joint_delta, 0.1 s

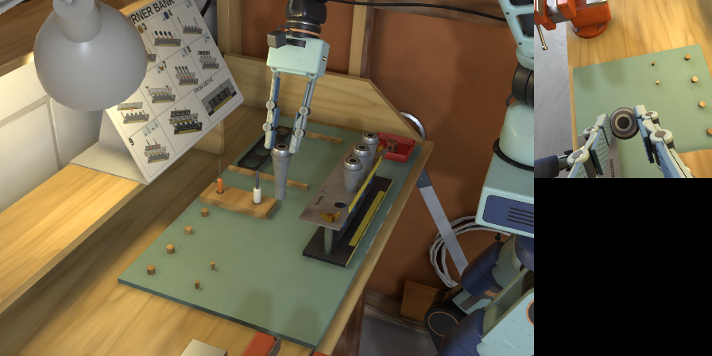R joints -66 35 -69 111 -116 -75 56, 450 224 262, -3 46 -89, 100 8 1, 32. Torso joints 379. Base. Camera 55 1199 835, 34 -78 -53, -91 -41 2

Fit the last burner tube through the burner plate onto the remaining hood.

R468445446559435488439468 T499 B500500500
